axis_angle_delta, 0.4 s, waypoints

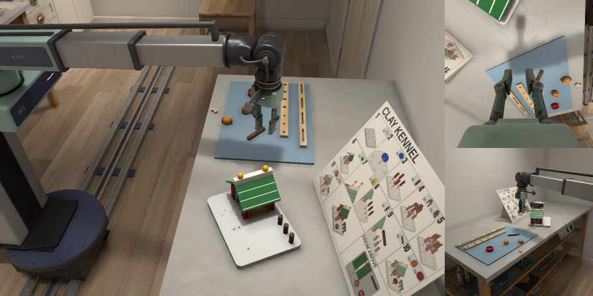R 925 -144 148, -1 2 -100, -92 40 2, 27. Camera 936 -1012 826, -12 74 -66, 99 12 -4

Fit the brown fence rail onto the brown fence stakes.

position: -2.7 11.9 -6.6; rotation: -0.08 -0.01 -1.00 15.3
